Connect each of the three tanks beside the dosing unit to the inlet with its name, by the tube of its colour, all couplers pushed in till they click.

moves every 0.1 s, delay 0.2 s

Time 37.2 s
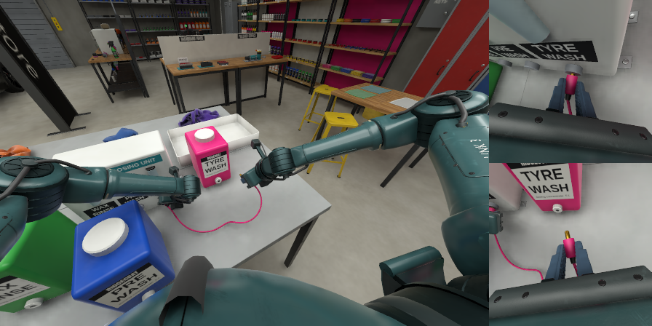C541 R502613355457578545572500569017e592535320 L425637345436573525574550544017e416551293 E485542

hold
hold
L493500510
L496500506
L498501503
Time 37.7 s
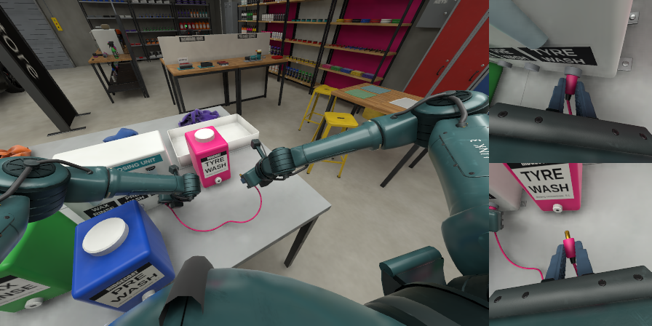C541 R502613355457578545572500569017e592535321 L424637346436573524574551544017e416551293 E485542

L499501501503501501519
L500500500
hold
hold
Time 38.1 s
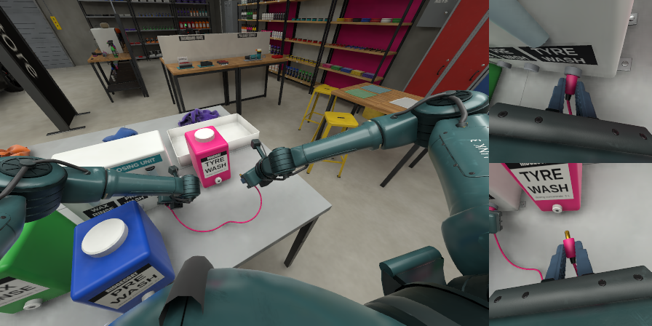C541 R502613355457579544572500569017e592535320 L425637345436573526574550544026e416550292 E485542

L500500500
hold
hold
R495506502 L504493500
R489514505499502499500 L509484500
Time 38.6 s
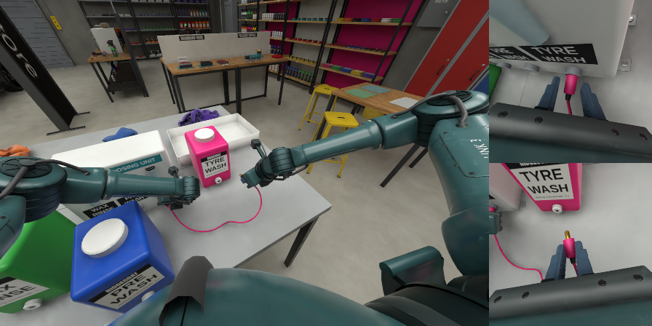C541 R502613355457579544572500569017e592535320 L425637344436572527575550544036e416550292 E485542

R480524508498507498500e470516514 L516472500
R473531511498511498500e459521516 L520462499
R469537513497514498500e450525515 L521453499500501500500
R469538513497514498500 L518447500501503498500
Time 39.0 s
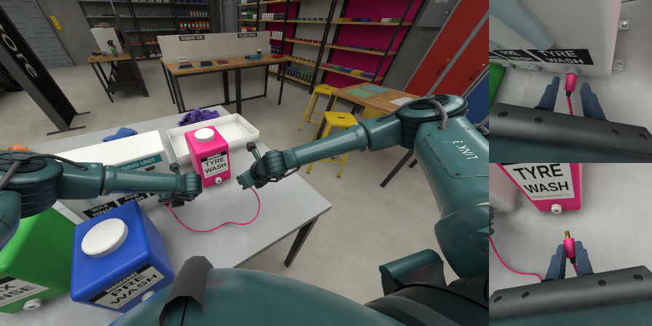C541 R496620357461580545576500565017e581541324 L429629344436572527575550544036e416544293 E485542

R473533511497512498500 L511446501502506496500
R478527508498509498500 L505444502504509494500
R485517506499505499500 L502445503504510492500e475462481
R491510503500502500500 L503444504504511491500
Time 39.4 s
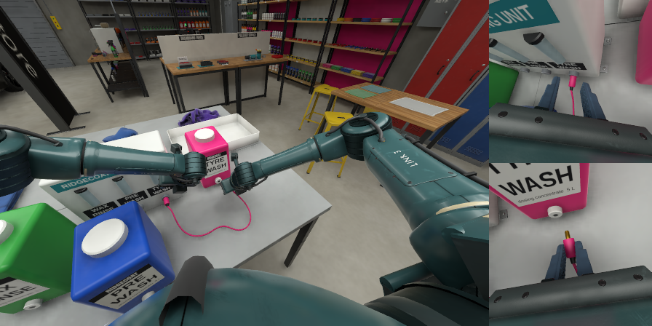C541 R484635362472584548587500550017e562552327 L436607345441574533579546541036e411530290 E485542

R496504502 L506446509503512491500
L509449517503512491500
L514459530503512491500
L520472541502512491500
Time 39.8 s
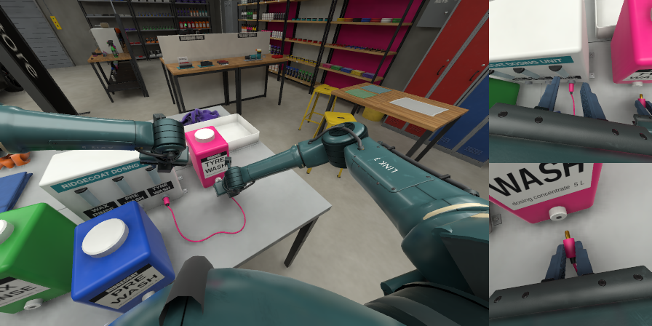C541 R480639363474584548588500547017e559554327 L438584348458578546590532528036e402518281 E485542

L524489549502512490500
L525501552502512490500
L525510553501512490500
L525513552501512490500
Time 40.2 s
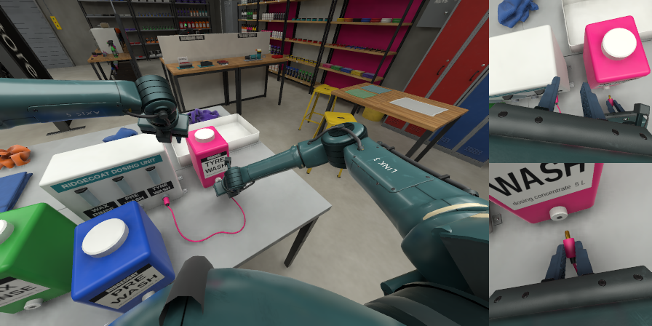C541 R480639363474584548588500547017e559554327 L446574365477581554597518513036e407520285 E485542

L524515550501511491500
L523515547501510492500
L520513540500508494500
L515510531500504496500
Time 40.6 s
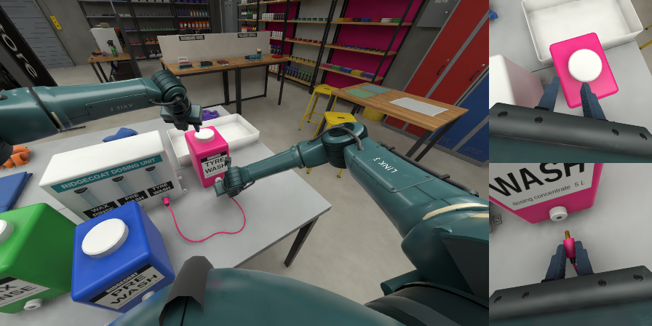C541 R480639363474584548588500547017e559554327 L456578387498582557600505497036e420531293 E485542

L510507522
L507505513500501500500
L503503506
hold
